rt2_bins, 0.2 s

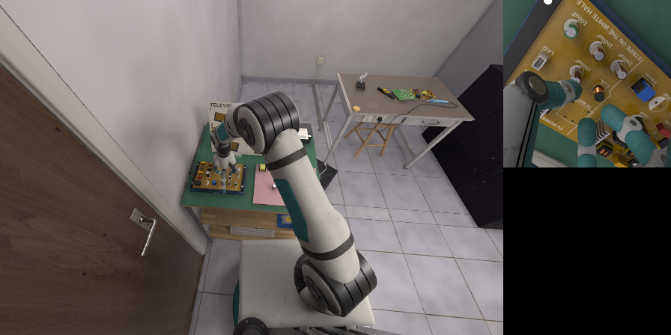R 554 305 101, 1 2 -100, 33 94 3, 27, tips 0 -22 147, 113 -37 129, 12 17 147, -13 17 147, -113 -36 129. Base. Camera 15 188 896, 58 -1 -82, -2 -100 0

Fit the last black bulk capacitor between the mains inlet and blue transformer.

0 121 94 128 127 128 103 213 128 128 128 128 128 128 128 128 128 128 128 128 128 128 128 128 128 128
